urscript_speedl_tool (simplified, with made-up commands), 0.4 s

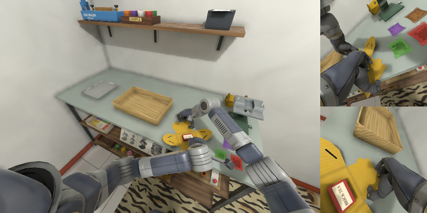R 152 564 470, 5 100 -6, -64 8 77, 38, tips 15 11 113, 14 85 114, 6 43 74, -10 40 67, -21 39 60. L 185 566 287, 3 100 6, -35 7 -93, 38, tips 16 -10 113, 15 -83 114, 6 -43 75, -10 -40 66, -21 -39 59. Base. Camera 1371, 0 66 75, 100 0 0

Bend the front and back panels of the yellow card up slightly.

right: speedl(in_tool([0.001, -0.002, -0.021, -0.03, -0.01, 0.00]), a=5)
right: rq_move(159)
right: set_thumb([0.000, 0.000, 0.000])
right: set_index([0.001, -0.003, -0.001])
right: set_middle([0.000, 0.000, 0.000])
right: set_ring([0.000, 0.000, 0.000])
right: set_little([0.000, 0.000, 0.000])
left: speedl(in_tool([0.000, -0.003, -0.018, -0.04, 0.01, 0.00]), a=5)
left: rq_move(157)
left: set_thumb([0.000, 0.000, 0.000])
left: set_index([0.000, 0.000, 0.000])
left: set_middle([0.000, 0.000, 0.000])
left: set_ring([0.000, 0.000, 0.000])
left: set_little([0.000, 0.000, 0.000])
set_base([0.000, 0.000, 0.000])
